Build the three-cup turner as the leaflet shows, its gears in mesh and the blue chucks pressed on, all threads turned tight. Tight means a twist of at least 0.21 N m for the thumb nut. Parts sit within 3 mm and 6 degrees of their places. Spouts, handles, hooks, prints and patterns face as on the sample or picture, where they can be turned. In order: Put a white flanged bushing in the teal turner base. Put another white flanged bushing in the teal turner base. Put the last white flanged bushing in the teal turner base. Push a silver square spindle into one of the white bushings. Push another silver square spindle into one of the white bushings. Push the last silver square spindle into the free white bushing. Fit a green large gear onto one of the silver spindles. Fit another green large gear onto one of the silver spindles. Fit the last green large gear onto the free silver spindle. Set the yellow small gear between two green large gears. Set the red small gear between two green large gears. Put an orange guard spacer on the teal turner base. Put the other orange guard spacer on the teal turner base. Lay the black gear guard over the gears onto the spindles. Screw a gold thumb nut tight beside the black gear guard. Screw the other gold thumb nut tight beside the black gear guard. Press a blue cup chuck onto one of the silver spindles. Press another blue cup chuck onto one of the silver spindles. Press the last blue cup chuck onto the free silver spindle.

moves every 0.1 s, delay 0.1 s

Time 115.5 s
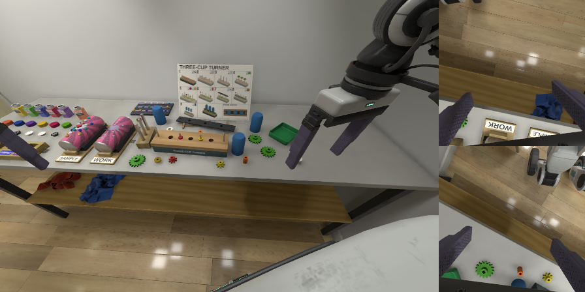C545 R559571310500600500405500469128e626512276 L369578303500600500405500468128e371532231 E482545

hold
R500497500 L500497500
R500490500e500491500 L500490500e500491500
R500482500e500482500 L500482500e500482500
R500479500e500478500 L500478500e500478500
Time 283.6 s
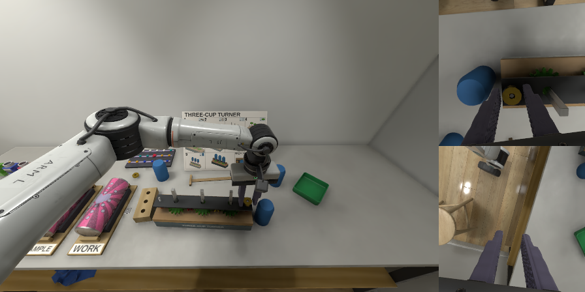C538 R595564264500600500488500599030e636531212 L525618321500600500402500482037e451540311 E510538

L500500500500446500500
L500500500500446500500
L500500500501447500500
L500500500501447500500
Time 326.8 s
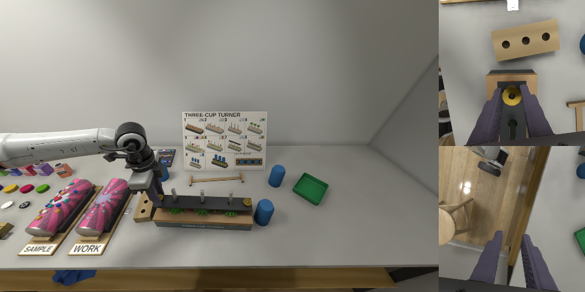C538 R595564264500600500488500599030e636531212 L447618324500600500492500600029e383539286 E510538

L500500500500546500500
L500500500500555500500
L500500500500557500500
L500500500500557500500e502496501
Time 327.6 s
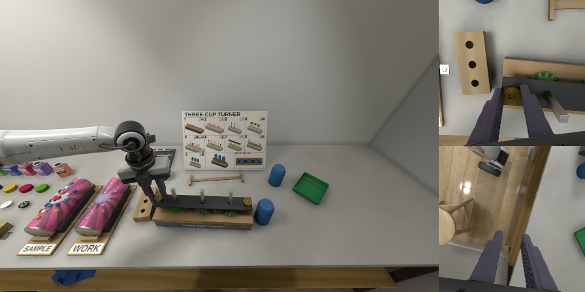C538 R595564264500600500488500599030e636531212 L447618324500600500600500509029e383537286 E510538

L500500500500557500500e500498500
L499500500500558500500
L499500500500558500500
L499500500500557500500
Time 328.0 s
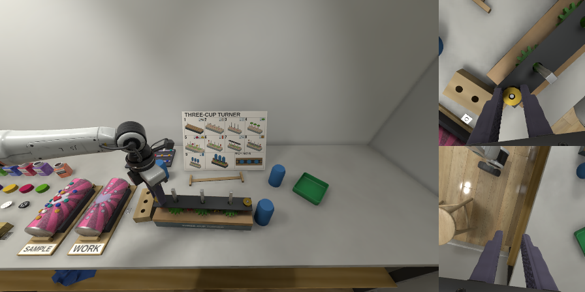C538 R595564264500600500488500599030e636531212 L447618324500600500570500429029e383538287 E510538

L499500500500557500500e500499500
L499500500500557500500
L499500500500557500500
Re500501500 L499500500500557500500e500498500
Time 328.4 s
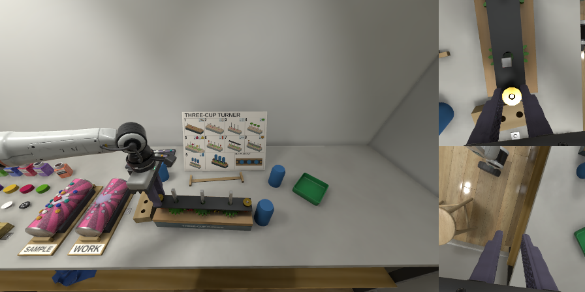C538 R595565264500600500488500599030e636531212 L447619324500600500490500400029e383538287 E510538

L499500500500557500500
L499500500500557500500
L499500500500557500500
L499500501500557500500e500498500
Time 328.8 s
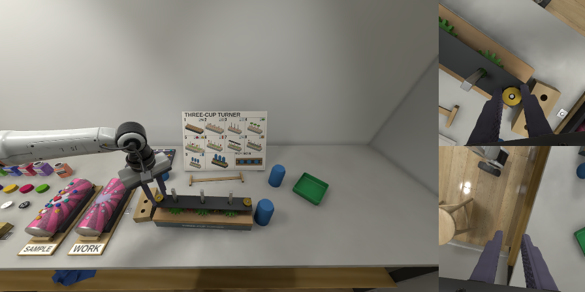C538 R595564264500600500488500599030e636531212 L447618324500600500417500444029e383538287 E510538

L499500501500557500500
L499500501500557500500
L500500501500557500500e500498500
L500500501500557500500
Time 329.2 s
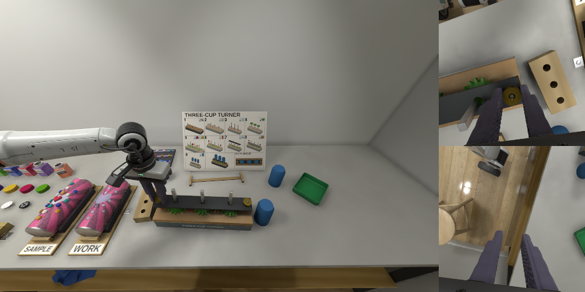C538 R595564264500600500488500599030e636531212 L447618324500600500404500527029e383538287 E510538

L500500501500553500500
L500500500500533500500
L500500500500512500500
hold
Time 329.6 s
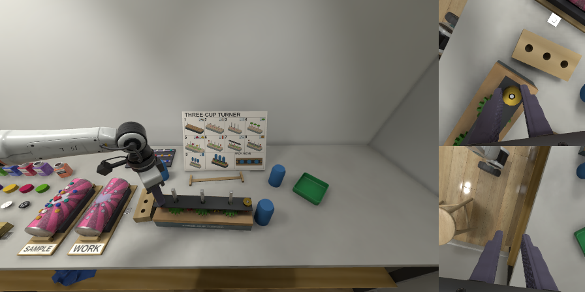C538 R595564264500600500488500599030e636531212 L447618324500600500438500578029e383537287 E510538

hold
L500500500500500500510
L500500500500500500508
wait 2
L500500500500496500500
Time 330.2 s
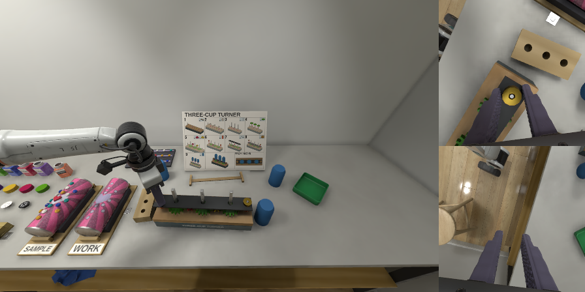C538 R595564264500600500488500599030e636531212 L447618324500600500438500579039e383537287 E510538

L500500500500475500500
L500500500500454500500e500498500
L500500500500445500500
L500500500500443500500
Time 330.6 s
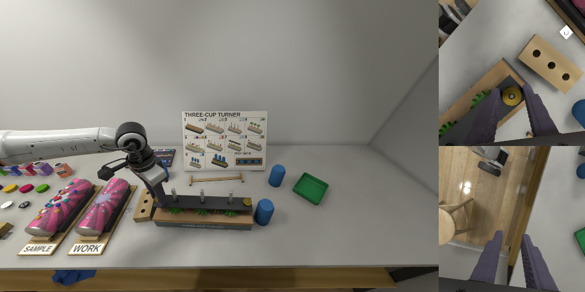C538 R595564264500600500488500599030e636531212 L447618324500600500414500551037e383537287 E510538

L500500500500443500500
L500500500500443500500e499498499
L500500500500443500500
L501500500500443500500
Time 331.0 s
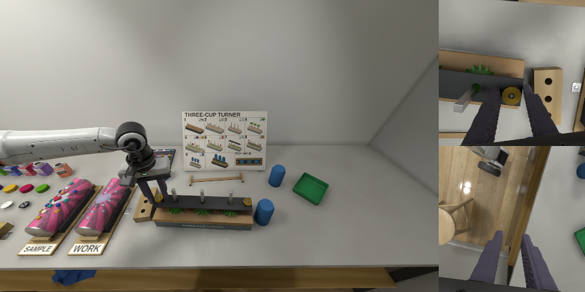C538 R595564264500600500488500599030e636531212 L447618324500600500406500467037e383537287 E510538

L500500500500443500500
L500500500501443500500e499498499
L500500500501443500500
L500500500500443500500
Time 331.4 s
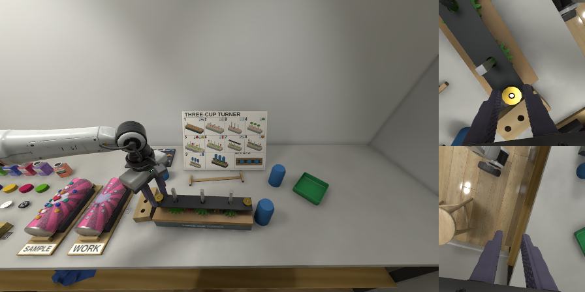C538 R595564264500600500488500599030e636531212 L447618324500600500465500406037e383537287 E510538

L500500500500443500500
L500500500500443500500
L500500500500443500500e500498500
L500500500500443500500
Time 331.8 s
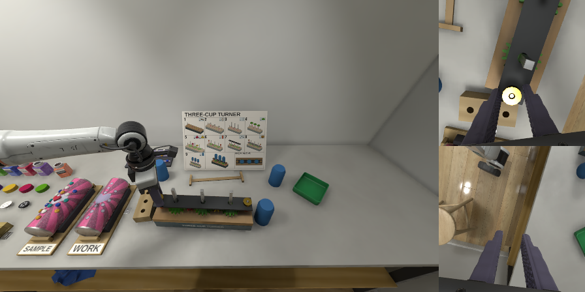C538 R595564264500600500488500599030e636531212 L447618324500600500550500413037e383538287 E510538

L500500500501443500500
L500500500501443500500
L500500500500443500500e500499500
L500500500500443500500
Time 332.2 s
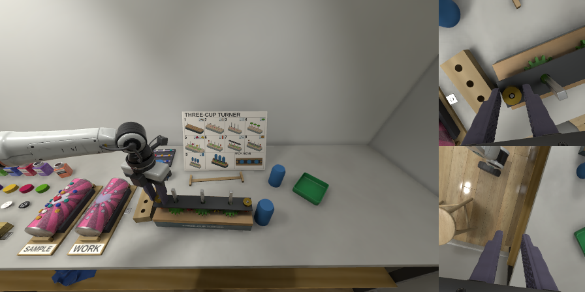C538 R595564264500600500488500599030e636531212 L447618324500600500599500483037e383538287 E510538

L500500500500443500500
L500500500500443500500
L499500501500442500500e499499499
L500500500500443500500
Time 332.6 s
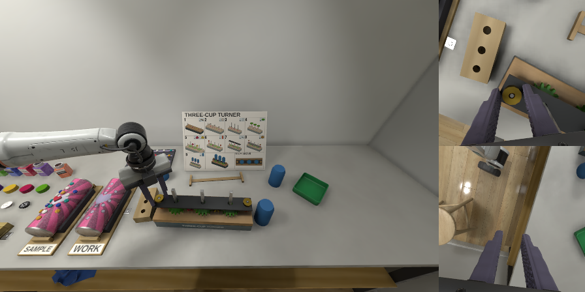C538 R595564264500600500488500599030e636531212 L447618324500600500576500565037e383539287 E510538

L500500500500443500500
L500500500500447500463
L500500500500467500500
L500500499500489500500
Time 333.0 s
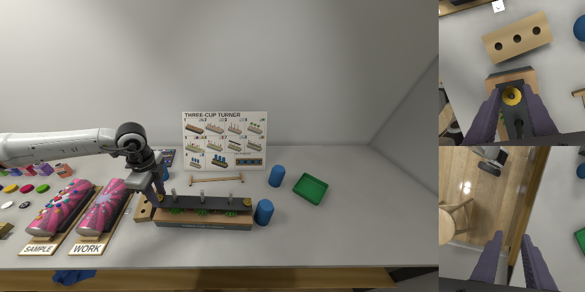C538 R595564264500600500488500599030e636531212 L447619324500600500501500600037e383539286 E510538

hold
L500500500
hold
Re500500499 L500500500500504500500e501496501
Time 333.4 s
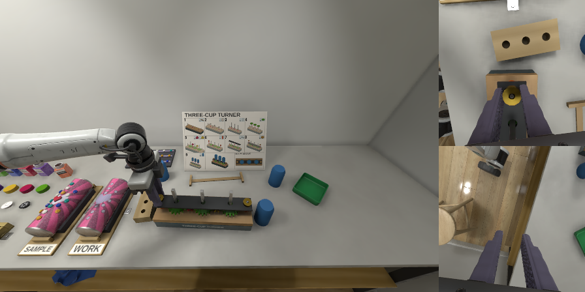C538 R595564264500600500488500599030e636531212 L447619324500600500491500600027e383540286 E510538

L500500500500524500500e500496500
L500500500500546500500
L500500500500555500500
L500500500500557500500
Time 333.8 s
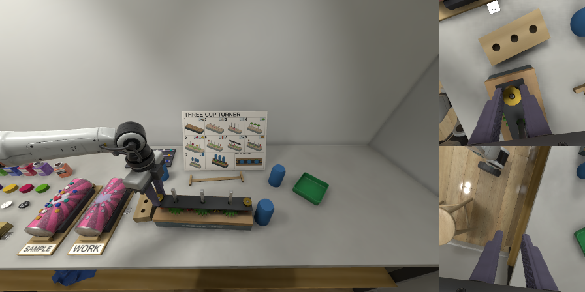C538 R595564264500600500488500599030e636531212 L447618324500600500527500596027e383538286 E510538

L500500500500557500500e502496501
L500500500500557500500
L500500500500557500500
L500500500500557500500
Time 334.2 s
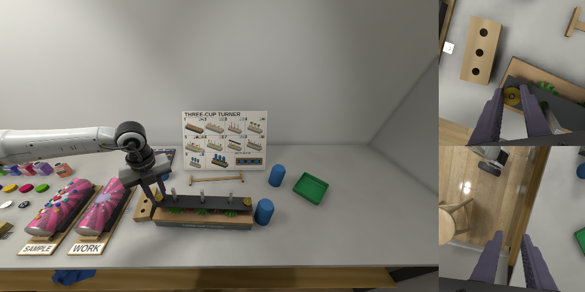C538 R595564264500600500488500599030e636531212 L447618324500600500591500541027e383537287 E510538

L500500500500558500500
L500500500500558500500e500498500
L499500500500557500500
L499500500500557500500
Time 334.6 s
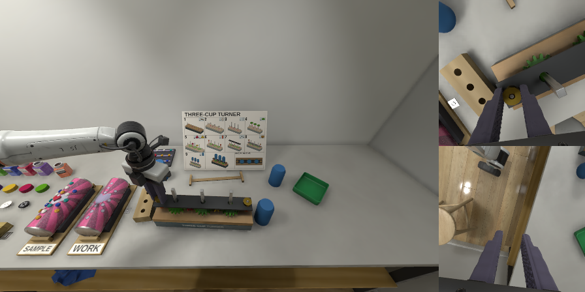C538 R595564264500600500488500599030e636531212 L447618324500600500589500455027e383538287 E510538

L499500500500557500500
L499500500500557500500e500499500
L499500500500557500500
L499500500500557500500
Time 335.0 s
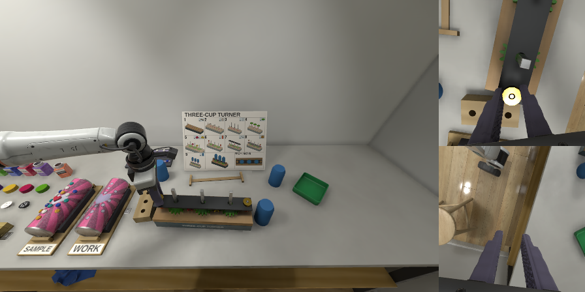C538 R595564264500600500488500599030e636531212 L447619324500600500523500403027e383538287 E510538

Re500501500 L499500500500557500500e500497500
L499500500500557500500
L499500500500557500500
L499500500500557500500
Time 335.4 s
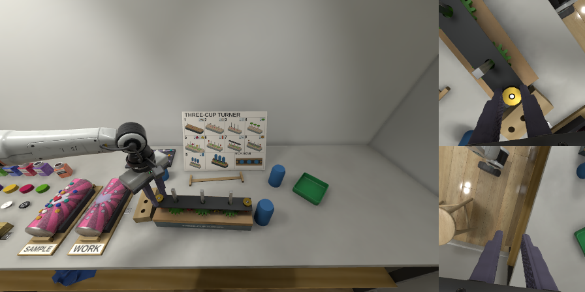C538 R595564264500600500488500599030e636531212 L447618324500600500440500420027e383537287 E510538

L499500500500557500500
L499500501500557500500e500498500
L499500501500557500500
L500500501500557500500
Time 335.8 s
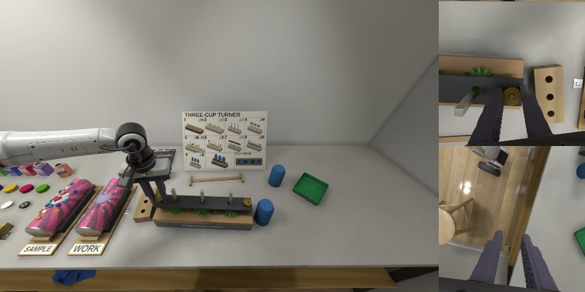C538 R595564264500600500488500599030e636531212 L447619324500600500400500495027e383538287 E510538

L500500501500557500500e500498500
L500500500500554500500
L500500500500533500500
L500500500500511500500
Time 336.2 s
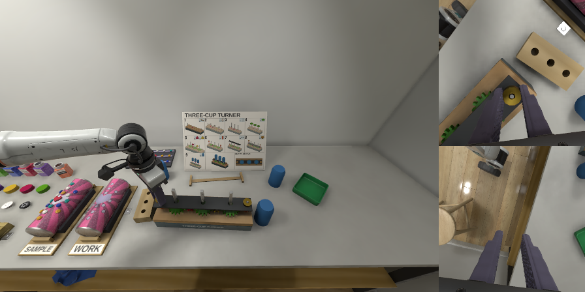C538 R595565264500600500488500599030e636531211 L447619324500600500430500572027e383538287 E510538

hold
hold
L500500500500500500510
hold
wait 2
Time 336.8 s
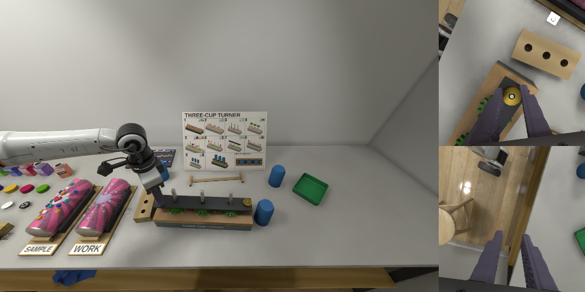C538 R595565264500600500488500599030e636531211 L447619324500600500438500578027e383538287 E510538

hold
hold
L500500500500496500500
L500500500500476500500
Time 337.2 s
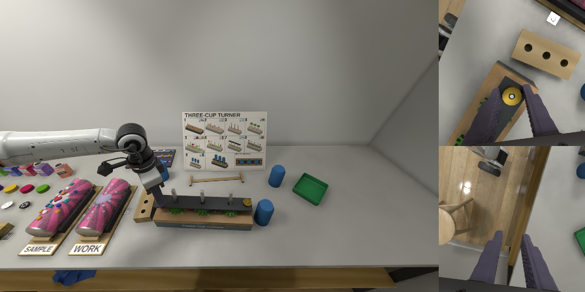C538 R595565264500600500488500599030e636531211 L447619324500600500437500578037e383538287 E510538

L500500500500454500500
L500500500500445500500e500498500
Re500502502 L500500500500443500500
L500500501500443500500
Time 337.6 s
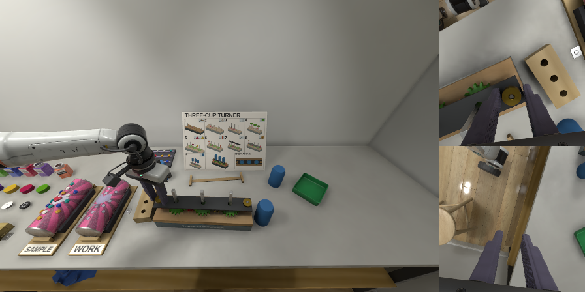C538 R595565264500600500488500599030e636531211 L447619324500600500402500521037e383538287 E510538

L500500500500443500500e500501500
L500500500500443500500
L500500500500443500500
L500500500500443500500e499499499
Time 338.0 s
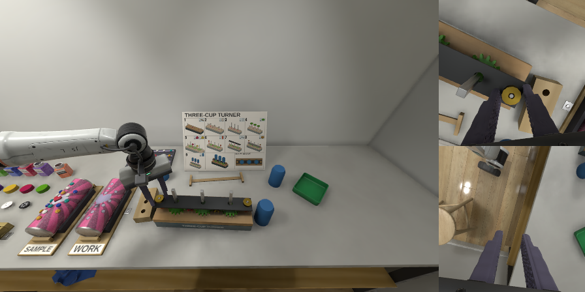C538 R595564264500600500488500599030e636531212 L447619324500600500421500438037e383538287 E510538

L500500500500443500500
L501500500501443500500
L500500500501443500500e499499499
L500500500500443500500
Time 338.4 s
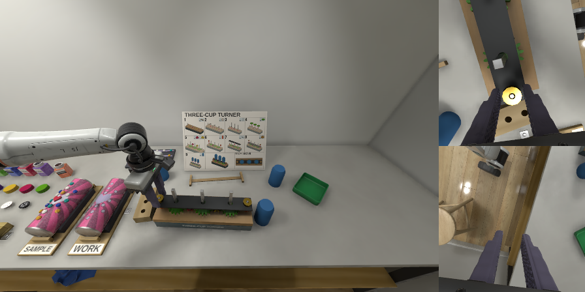C538 R595564264500600500488500599030e636531212 L447619324500600500497500400037e383538287 E510538

L500500500500443500500
L500500500500443500500
L500500500500443500500e499499499
L500500500500443500500
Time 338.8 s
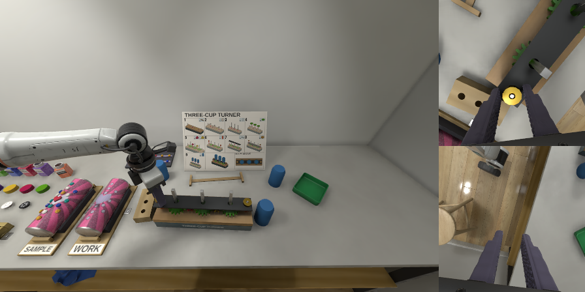C538 R595564264500600500488500599030e636531212 L447619324500600500575500434037e383539287 E510538

L500500500501443500500
L500500500501443500500e498499498
L500500500500443500500
L500500500500443500500
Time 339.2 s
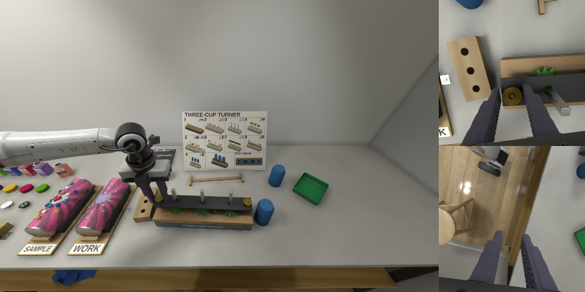C538 R595564264500600500488500599030e636531212 L447618324500600501599500516037e383538287 E510538

L500500500500443500500
L500500500500443500500e500499500
L500500500500442500500
L500500500500443500500
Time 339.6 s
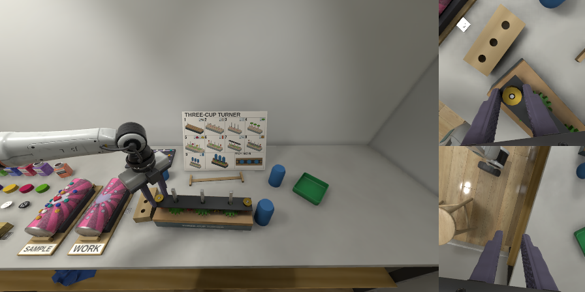C538 R595564264500600500488500599030e636531212 L447618324500600500551500586037e383539287 E510538

L500500500500447500463
L500500500500467500500
L500500500500489500500
L500500500
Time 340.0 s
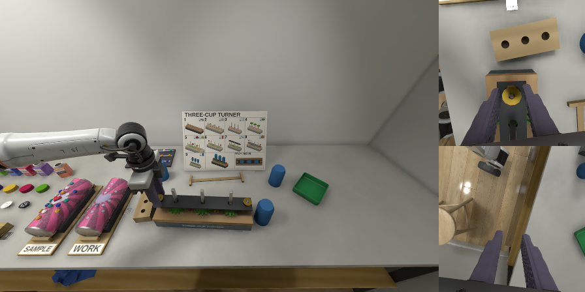C538 R595564264500600500488500599030e636531212 L447619324500600500491500600033e383539287 E510538

hold
L500500500500500500500
L500500500500504500500e499496499
L500500500500524500500e500496500
L500500500500546500500
